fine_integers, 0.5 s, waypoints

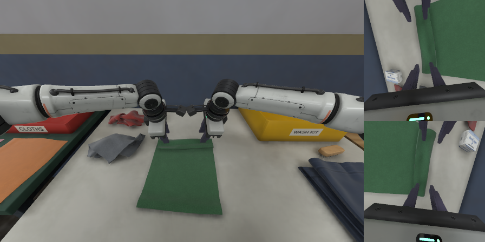R 593 -88 62, 39 10 -91, 92 2 40, 35. L 590 67 61, 40 -8 -91, -92 -3 -40, 35. Base. Head 0 36. Camera 158 0 449, 81 0 -58, 0 -100 0
59294,-8847,6185,19900,20794,5188,3515,58968,6716,6100,-20390,20207,-5125,3507,0,0,0,9,6208

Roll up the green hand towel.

61397,-8335,5071,21551,22697,2498,3515,60724,6494,5072,-22573,21592,-2425,3507,14,0,0,-3,6208
